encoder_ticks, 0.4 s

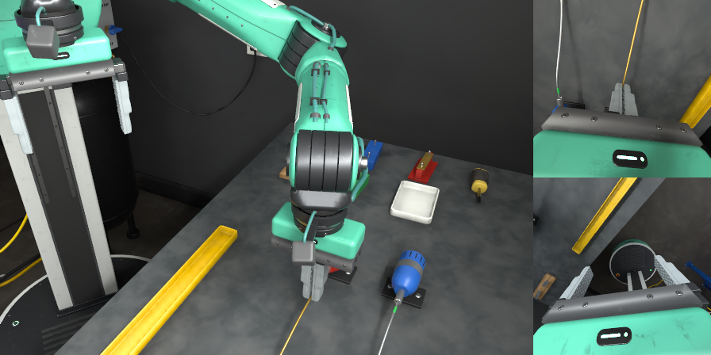R joints 95 13 -87 101 -84 93 -92, 498 48 1117, 0 0 -100, 0 -100 0, 110. L joints 61 37 -64 74 66 -91 -21, 694 292 906, 0 0 -100, -80 -60 0, 2. Torso joints 710. Camera 1092 18 1403, -75 38 -55, 45 89 0
3133,2198,1054,3199,1089,3104,1005,110,2747,2463,1318,2893,2798,1017,1809,2,710

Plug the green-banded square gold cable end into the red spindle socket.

3133,2197,1054,3199,1089,3104,1004,110,2746,2464,1321,2887,2804,1012,1808,0,710
